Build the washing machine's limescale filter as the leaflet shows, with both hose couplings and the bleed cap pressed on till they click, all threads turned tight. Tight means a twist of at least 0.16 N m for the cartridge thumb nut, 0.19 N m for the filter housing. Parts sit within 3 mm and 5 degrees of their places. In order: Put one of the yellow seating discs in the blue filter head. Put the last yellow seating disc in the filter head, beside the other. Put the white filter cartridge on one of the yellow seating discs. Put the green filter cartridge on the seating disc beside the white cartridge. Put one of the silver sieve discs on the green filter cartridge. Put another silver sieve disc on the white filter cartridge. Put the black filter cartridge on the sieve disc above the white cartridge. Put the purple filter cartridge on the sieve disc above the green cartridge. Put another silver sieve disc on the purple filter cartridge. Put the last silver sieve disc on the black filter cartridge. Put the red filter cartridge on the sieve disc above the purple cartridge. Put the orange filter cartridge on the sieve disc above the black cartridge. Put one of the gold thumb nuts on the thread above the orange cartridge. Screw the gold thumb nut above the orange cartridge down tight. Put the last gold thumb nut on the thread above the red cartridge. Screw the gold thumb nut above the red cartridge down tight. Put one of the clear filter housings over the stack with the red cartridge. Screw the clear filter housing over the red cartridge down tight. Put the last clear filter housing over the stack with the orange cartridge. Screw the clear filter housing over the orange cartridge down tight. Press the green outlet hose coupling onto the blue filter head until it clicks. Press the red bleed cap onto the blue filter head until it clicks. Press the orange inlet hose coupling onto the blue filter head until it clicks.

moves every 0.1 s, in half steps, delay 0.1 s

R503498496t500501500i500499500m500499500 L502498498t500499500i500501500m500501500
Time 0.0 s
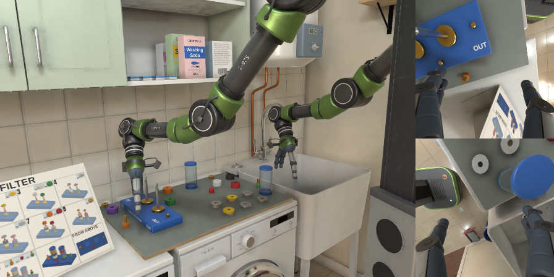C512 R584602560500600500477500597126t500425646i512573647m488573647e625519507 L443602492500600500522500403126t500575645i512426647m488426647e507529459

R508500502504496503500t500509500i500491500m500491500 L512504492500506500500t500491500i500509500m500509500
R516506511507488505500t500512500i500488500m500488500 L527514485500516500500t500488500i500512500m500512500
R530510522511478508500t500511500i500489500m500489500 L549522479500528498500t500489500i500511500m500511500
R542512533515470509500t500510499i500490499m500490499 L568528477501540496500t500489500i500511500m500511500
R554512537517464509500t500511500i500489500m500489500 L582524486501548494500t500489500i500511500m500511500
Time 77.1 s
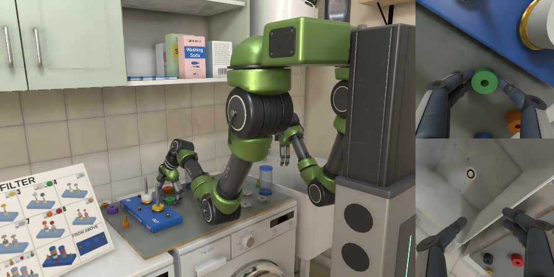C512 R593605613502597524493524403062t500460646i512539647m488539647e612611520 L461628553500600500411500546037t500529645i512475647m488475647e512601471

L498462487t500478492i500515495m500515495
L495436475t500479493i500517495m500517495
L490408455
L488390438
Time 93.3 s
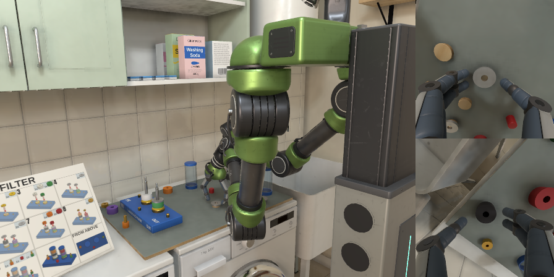C512 R529621627500600500497500400062t500460646i512539647m488539647e580589544 L509627545500600500411500546051t500535645i512466647m488466647e531610459

L500508498t500496500i500505500m500505500
Lt500496500i500505500m500505500
Lt500496500i500505500m500505500
Lt500496500i500505500m500505500
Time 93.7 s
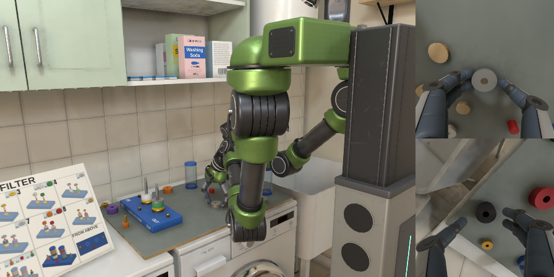C512 R529621627500600500497500400062t500460646i512539647m488539647e580589544 L509629545500600500411500545041t500530645i512471647m488472647e531610459

Lt500496500i500505500m500505500
Lt500500501i500501500m500501500
L500494498t500492498i500506498m500506498
L498486498t500484494i500512496m500512496
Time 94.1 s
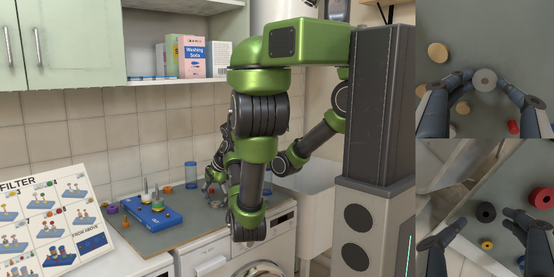C512 R529621627500600500497500400062t500460646i512539647m488539647e580589544 L509629545500600500411500545038t500529646i512473647m488474647e531610459

L480468496t500477492i500517495m500516495
L458450496t500479492
L424434491t500480493i500518494m500516495
L396424490
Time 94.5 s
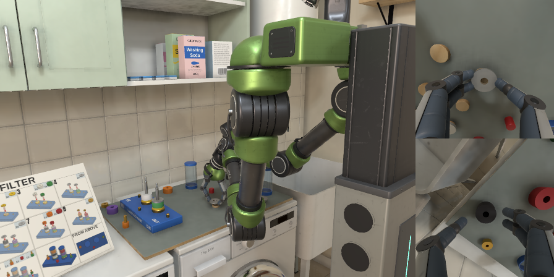C512 R530621627500600500497500400062t500460646i512539647m488539647e580589544 L506624545500600500411500546034t500526644i512474647m488476646e529609461

L376420486t500481494
L366418486
L364416486
L362416485
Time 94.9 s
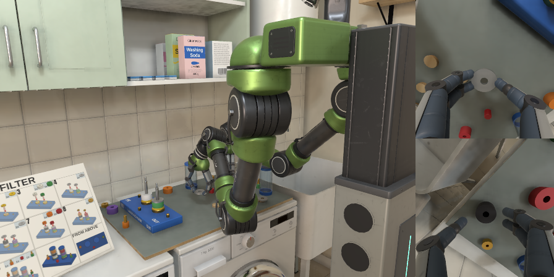C512 R529621627500600500497500400062t500460646i512539647m488539647e580589544 L488612543501600500411501545034t500526644i512474646m488476646e521605468

L362416485
L362418485
L362418485
L364422486
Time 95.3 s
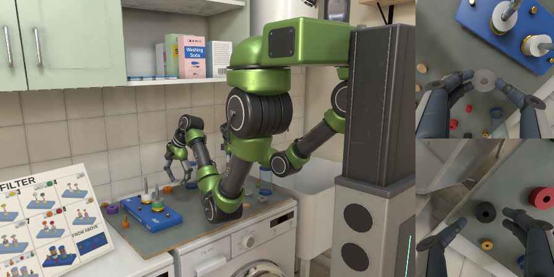C512 R529621627500600500497500400062t500460646i512539647m488539647e580589544 L467600542501600500411501545034t500526644i512474646m488476646e509598475

L364438486
L370460487
L396490488
L431512490
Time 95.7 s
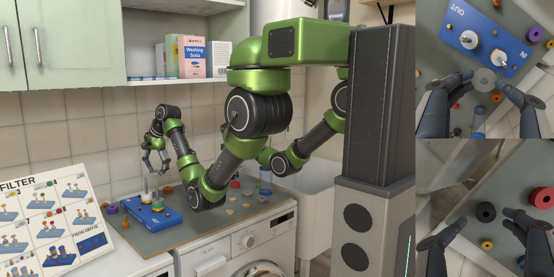C512 R529621627500600500497500400062t500460646i512539647m488539647e580589544 L446591541501600500411501546034t500526644i512474646m488476646e497591478

L465518493
hold
hold
R502498498
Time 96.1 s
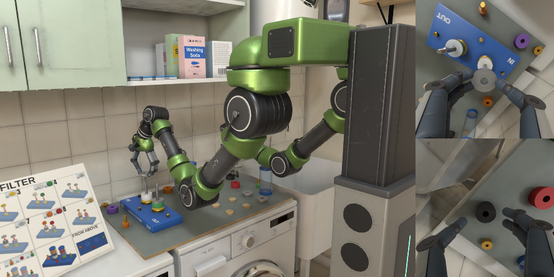C512 R529620627500600500497500400062t500460646i512539647m488539647e580589543 L439594540500600500411501546034t500526644i512474646m488476646e495591477

hold
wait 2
L500504500498500500500
L500512500
L500524500496500497500
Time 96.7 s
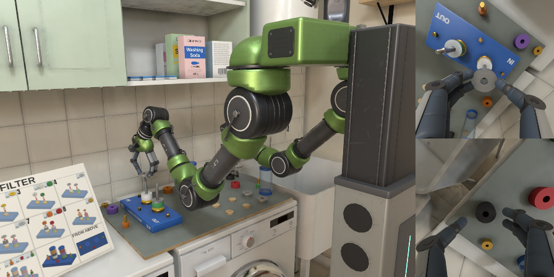C512 R529620627500600500497500400062t500460646i512539647m488539647e580589543 L439594540500600499411501545034t500526644i512474646m488476646e495591477

L502536500
L502552500
L502566498500500500500
L502578498
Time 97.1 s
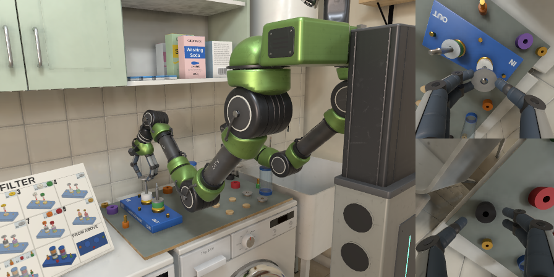C512 R529620627500600500497500400062t500460646i512539647m488539647e580589543 L439601540502600498411502545034t500526644i512474646m488476646e497593475

L502582498
L500570498
L500548498
hold
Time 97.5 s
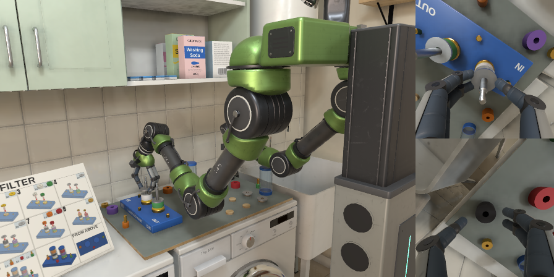C512 R529620627500600500497500400062t500460646i512539647m488539647e581589543 L439612540501600498411502546034t500526644i512474646m488476646e499597471

hold
hold
hold
hold
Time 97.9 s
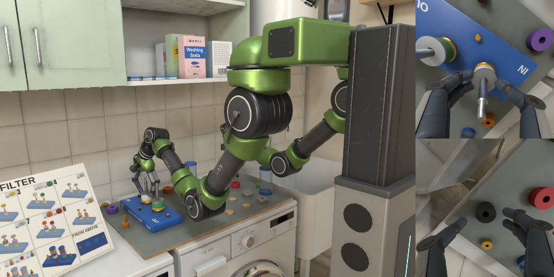C512 R529620627500600500497500400062t500460646i512539647m488539647e581589543 L439614540501600498411502545034t500526644i512474646m488476646e500597471

R501516496t500505500i500495500m500495500 Lt500490498i500510498m500508498
R501534496 L502496498t500501500i500501500m500501500
R499544496t500505500i500495500m500495500 L502492498t500501500i500499500m500499500
R499540496t500505500i500495500m500495500 L501486496t500502500i500497500m500497500
R501528496t500505500i500495500m500495500 L502464490t500503500i500496500m500496500
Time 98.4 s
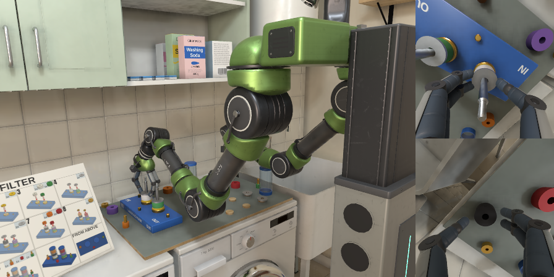C512 R529626626500600500497500400052t500465646i512534647m488534647e581590543 L439613540501600498411502545038t500528645i512472647m488474646e500597471

R501518496t500505500i500495500m500495500 L505438483t500508500i500492500m500490500
Rt500505500i500494500m500494500 L509406467t500512501i500489500m500487500
Rt500505500i500494500m500494500 L514388450500498500500i500491500m500490500
Rt500506500i500494500m500494500 L519388426500496500500m500494500
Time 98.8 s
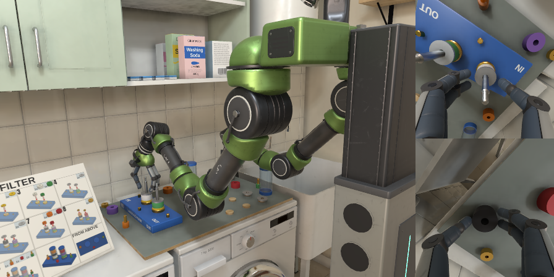C512 R529628626500600500497500400041t500470646i512529647m488529647e581591542 L440604538501600498411502545055t500537645i512464647m488464647e498595473

Rt500506500i500494500m500494500 L522406407500496500500t500502500
R502498498t500501500i500499500m500498500 L527450391502496500500
Rt500508497i500493498m500494498 L529500381502496500500
R502494498t500517494i500487496m500488496 L529552385
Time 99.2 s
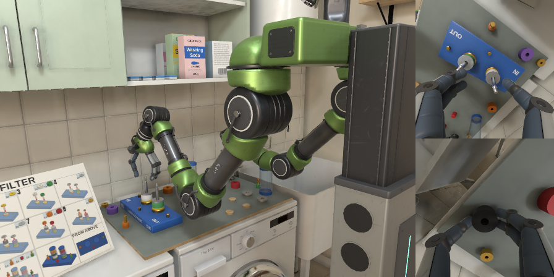C512 R529628626500600500497500400037t500472646i512526647m488525647e581591542 L443591524500600499410501544062t500540646i512461647m488461647e497598468

R499488496t500523491i500482494m500483494 L527584395500496500500
R487476475500496500500i500482494 L524602407
R469464449500490500500i500481494m500483495 L521606416
R449454419500482500500 L518594430500498500500
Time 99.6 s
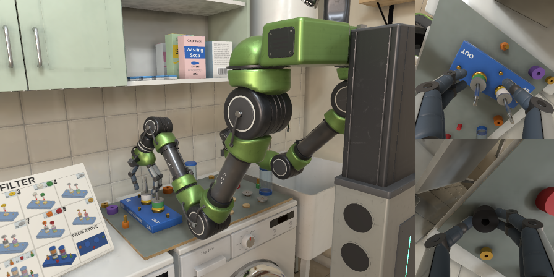C512 R528626625500600500498500400033t500475645i512526647m488524647e581591541 L446603508500600500409500542062t500540645i512461647m488461647e506608453

R435448397500476500500t500520493 L515574444
R423444383500472500500 L511546463
R418444378500470500500
R416444378500470500500
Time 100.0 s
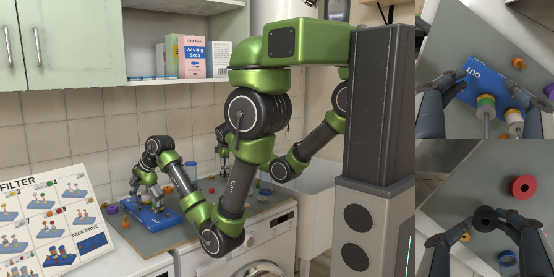C512 R518619610500600500510500400033t500475645i512526647m488524647e577593534 L448614500500600500409500541062t500540645i512461647m488461647e513612445

R414442379500470500500
R411442381498470500500
R407442382498470500500
R402444385498470500500
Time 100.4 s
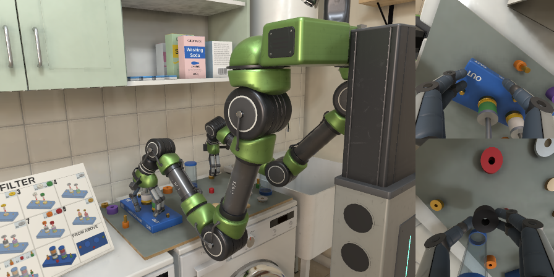C512 R502609590500600500527500404033t500475645i512526647m488524647e570592528 L448615500500600500409500541062t500540645i512461647m488461647e513612445

R400450387500470500500
R395452390500468502500
R393456391500468502500
R388456394500468502500
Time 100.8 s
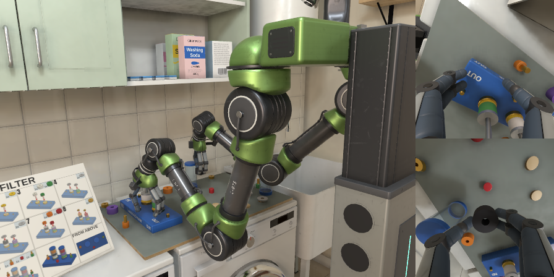C512 R488603575500600501541500409033t500475645i512526647m488524647e561587522 L448615500500600500409500541062t500540645i512461647m488461647e513612445

R386460398498470500500
R381460401500470500500
R378460405500470500500
R377458409500468502500
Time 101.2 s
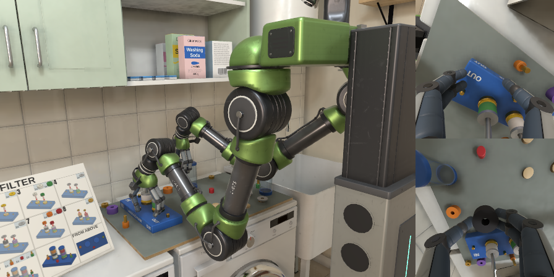C512 R470597560501600500555500416033t500475645i512526647m488524647e550578517 L448615500500600500409500541062t500540645i512461647m488461647e513612445

R377460411500468502500
R380464415500470502500
R385472420500472502500
R409484435500478502500
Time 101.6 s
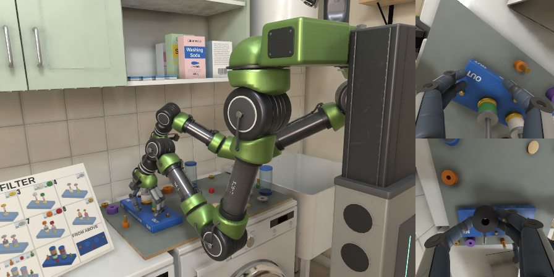C512 R450592547501600500568500426033t500475645i512526647m488524647e539563512 L448615500500600500409500541062t500540645i512461647m488461647e513612445

R434498454500484502500
R463504472
hold
R495500495500498502500
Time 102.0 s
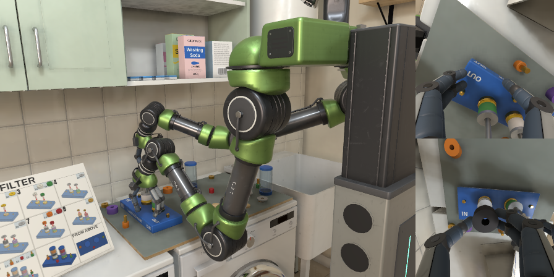C512 R440591540501600500574500432033t500475645i512526647m488524647e535554510 L448615500500600500409500541062t500540645i512461647m488461647e513612445

hold
R502498498
hold
hold
Ri500480493m500483494
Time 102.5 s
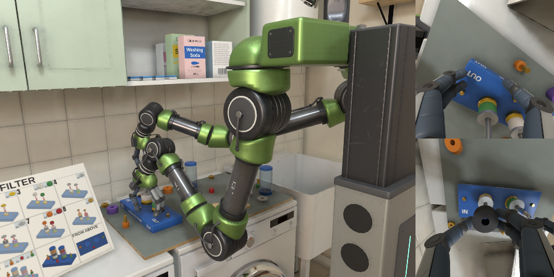C512 R439591540500600500574500433033t500475645i512526647m488524646e535554510 L448615500500600500409500541062t500540645i512461647m488461647e513612445

hold
R506498501
R508498502 L504498501
hold
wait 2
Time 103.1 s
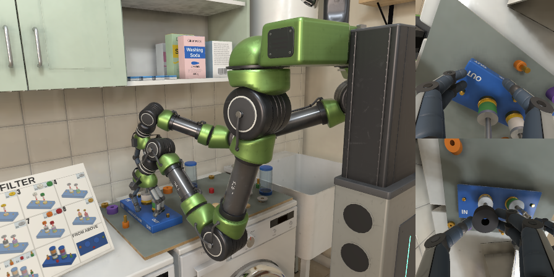C512 R439591540500600500574500433033t500475645i512526647m488524646e535555510 L448615500500600500409500541062t500540645i512461647m488461647e513612445

hold
R504504499498500498500
R505510497499500494500
R505522497
R503534496
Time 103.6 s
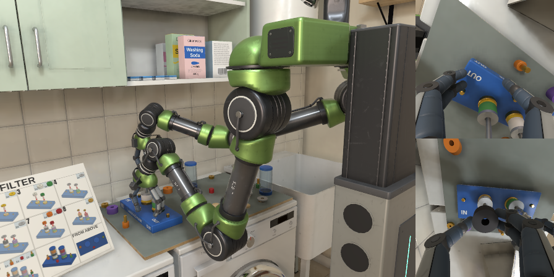C512 R439593540502600500574498433033t500475645i512526647m488524646e535553510 L448615500500600500409500541062t500540645i512461647m488461647e513612445

R504550499
R504564499
R504572499
R504574499
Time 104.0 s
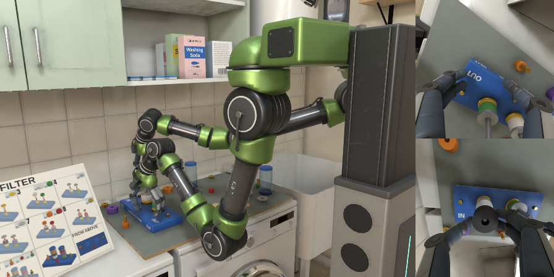C512 R439600540503600500574497433033t500475645i512526647m488524646e535555510 L448615500500600500409500541062t500540645i512461647m488461647e513612445

R504560501
R504540501
R504520501
R504508499
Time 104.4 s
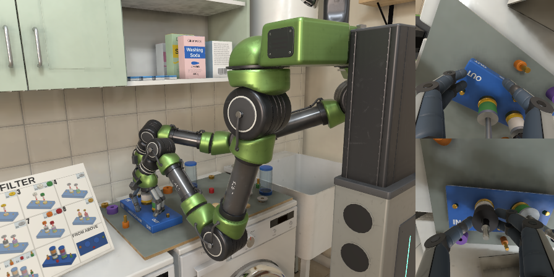C512 R439609540503600500574497433033t500475645i512526647m488524646e536556510 L448615500500600500409500541062t500540645i512461647m488461647e513612445

hold
hold
hold
hold
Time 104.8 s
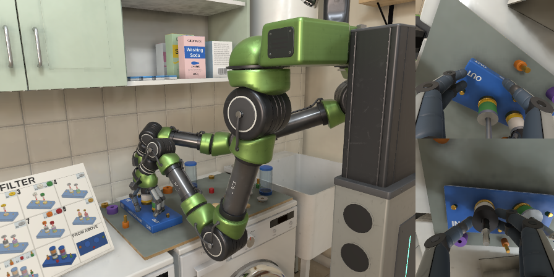C512 R439610540503600500574497433033t500475645i512526647m488524646e536556510 L448615500500600500409500541062t500540645i512461647m488461647e513612445

R504496501t500510498i500490497m500491498
R504494501t500499500i500499500m500499500
R504492501t500499500i500501500m500502500
R508486502t500498500i500503500m500503500 L500498502
R517464509500502500500t500497500i500504500m500504500 L483498515
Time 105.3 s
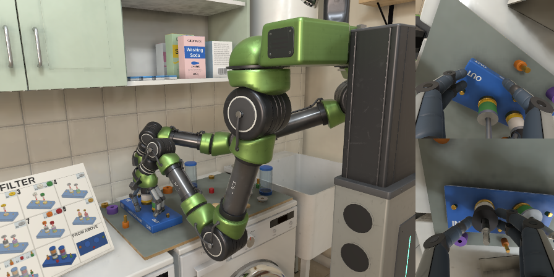C512 R439609540503600500574498433037t500472645i512528647m488526647e536556510 L448615500501600500409500541062t500540645i512461647m488461647e513612445

R533446521500504500500t500492500i500508500m500509500 L463498531
R563444545500510500500t500485500i500512500m500516500 L434498556500502502500
R592454569500516500500t500488500 L410498576
R616470586500522500500t500493500m500507499 L391498589500504502500
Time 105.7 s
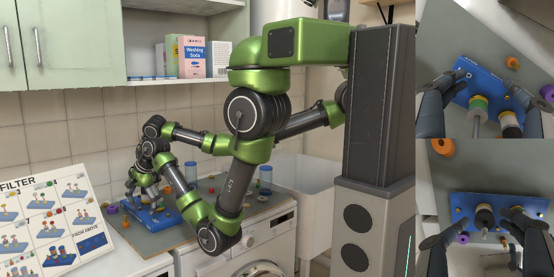C512 R446602545503600500571498430061t500460645i512537647m488539647e540564512 L440615506500600500409501542062t500540645i512461647m488461647e507609450

R628480595500524500500t500499500 L383498595
R634484594500524500500m500499500 L381502597502504500500
R637486592500524500500 L381506597502504500500
R637486590500524500500 L384512593502504502500
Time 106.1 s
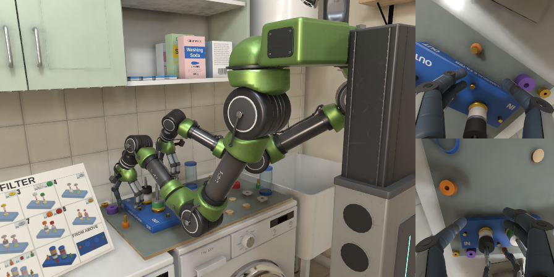C512 R465599559502600500562498422064t500459645i512540647m488540646e550577518 L422616521501600499410501543062t500540645i512461647m488461647e494600462

R640488587500524500500 L391516587502504502500
R642488585500526498500 L413520569
R645488580500526498500 L439520549
R648486576500526498500 L466516528
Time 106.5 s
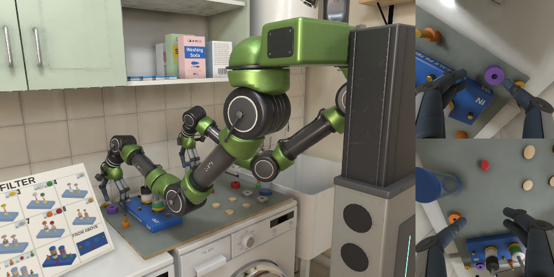C512 R489597573502600499550499413064t500459645i512540647m488540647e560586523 L407619534501600499411501545062t500540645i512461647m488461647e484589470

R649486570500526500500
R652486565500524500500
R654488559500526500500
R655488553500526500500 L502498500
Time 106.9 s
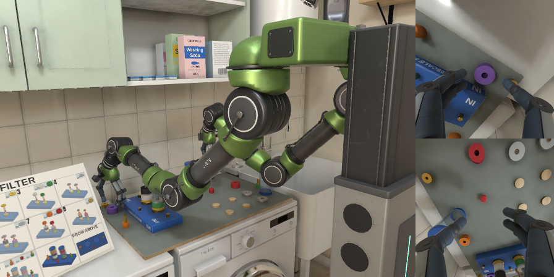C512 R509596582501600499540499408064t500459645i512540647m488540647e571593527 L405620535500600500411500545062t500540645i512461647m488461647e483587471

R658488547500526500500
R659488539500524498500
R661488534500524498500
R662486528500524498500
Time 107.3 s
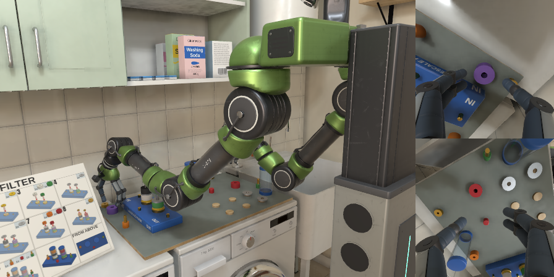C512 R536594589501600499526499403064t500459645i512540647m488540647e582599529 L405620535500600500411500545062t500540645i512461647m488461647e483587471

R661488521500526500500
R662488518500526500500
R662492514500524500500
R661502509500524498500
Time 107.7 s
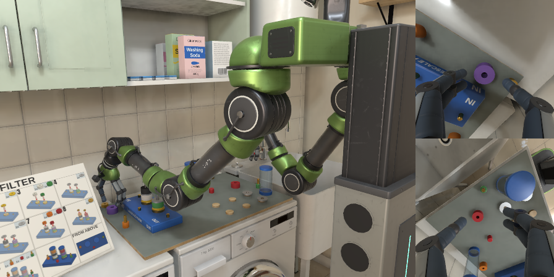C512 R557592591500600499514499401064t500459645i512540647m488540647e593603530 L405620535500600500411500545062t500540645i512461647m488461647e483587471

R660516505500524498500
R649544501500522498500
R636572500500520500500
R623594498500518500500
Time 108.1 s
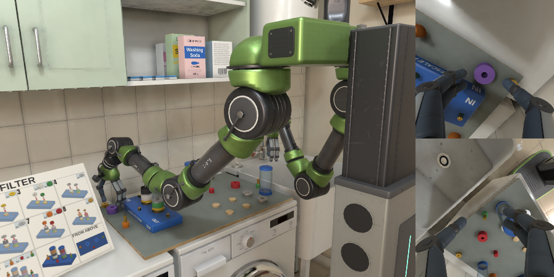C512 R580597592500600499502499400064t500459645i512540647m488540647e605608526 L405620535500600500411500545062t500540645i512461647m488461647e483587471

R613602498502516500500
R593592496502514500500
R572576496502510500500
R545548497
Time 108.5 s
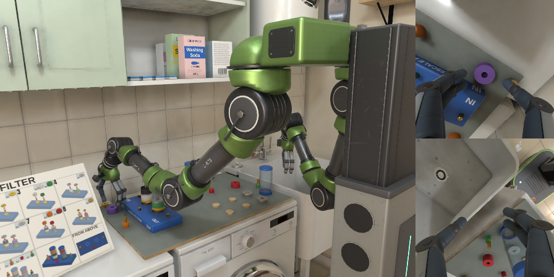C512 R595612592499600500495500400064t500459645i512540647m488540647e615613513 L405620535500600500411500545062t500540645i512461647m488461647e483587471

R525526499500504498500
hold
hold
hold
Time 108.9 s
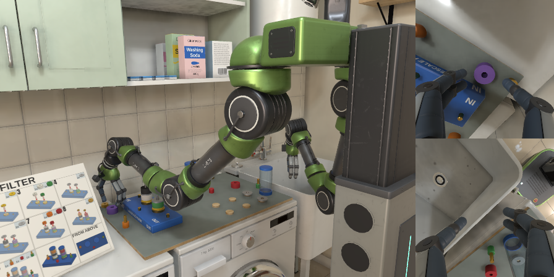C512 R598615592500600500493500400064t500459645i512540647m488540647e616614510 L405620535500600500411500545062t500540645i512461647m488461647e483587471

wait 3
R500500498 L500498498
hold
hold
L500518498t500495500i500505500m500505500
R500498498 L500536498
L503544496t500495500i500505500m500505500
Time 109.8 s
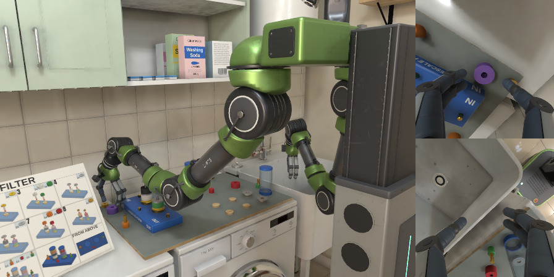C512 R598615592500600500493500400064t500459645i512540647m488540647e616614510 L405621535500600500411500545059t500538646i512462647m488463647e483587471

L500540498t500495500i500505500m500505500
L502528498t500495500i500505500m500505500
L502518498t500495500i500505500m500505500
L502508498t500495500i500505500m500505500
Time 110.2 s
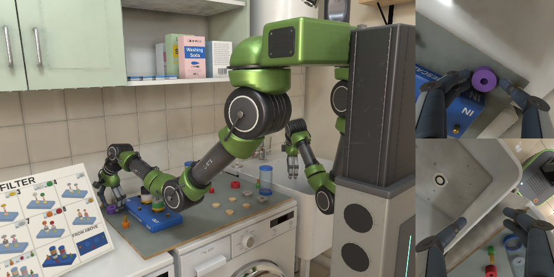C512 R598615592500600500493500400064t500459645i512540647m488540647e616614510 L405627535500600500411500545047t500533646i512468647m488468647e484588470

Lt500495500i500505500m500505500
Lt500495500i500506500m500505500
Lt500495500i500506500m500505500
Lt500499500i500502500m500502500
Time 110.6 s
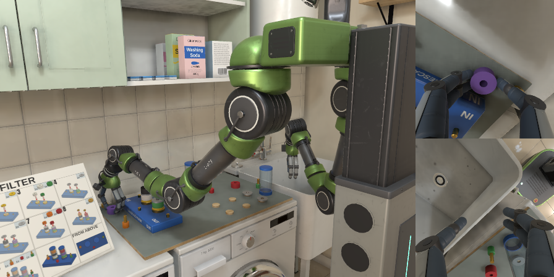C512 R598615592500600500493500400064t500459645i512540647m488540647e616614510 L405628535500600500411500545037t500527646i512474647m488473647e484589470

Lt500492497i500506498m500506498
L500494498t500484494i500512496m500512496
L502484498t500477491i500517494m500517494
L509458496t500479493m500517495
